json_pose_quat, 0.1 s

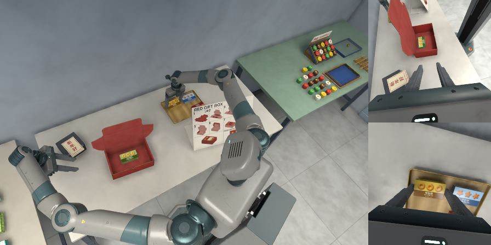R 684 -483 30, 0 0 -100, -28 -96 0, 104. L 704 283 225, -28 -55 -79, -89 46 0, 46. Base. Camera 68 442 1438, 27 -50 -83, -77 -62 12
{"right": {"position": [0.684, -0.483, 0.030], "rotation": [0.000, 0.990, -0.139, 0.000], "gripper": 0.104}, "left": {"position": [0.704, 0.283, 0.225], "rotation": [0.278, 0.491, -0.808, 0.170], "gripper": 0.046}, "base": [0.000, 0.000, 0.000]}

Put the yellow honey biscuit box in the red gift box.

{"right": {"gripper": 0.102}}
